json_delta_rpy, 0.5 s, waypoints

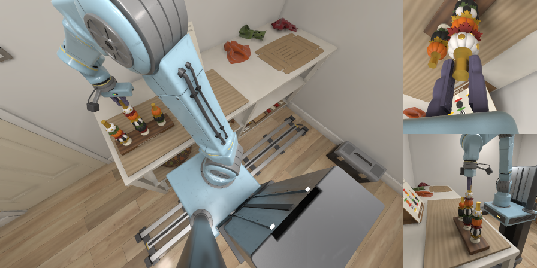R 474 201 280, 0 0 -100, 55 83 0, 17. Camera -9 147 701, 37 -27 -89, -58 -81 0

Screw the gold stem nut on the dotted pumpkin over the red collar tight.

{"arm": {"position": {"x": 3.6, "y": -4.5, "z": -2.0}, "rotation": {"roll": -0.1, "pitch": -0.1, "yaw": -41.7}, "grip": 0.13}}
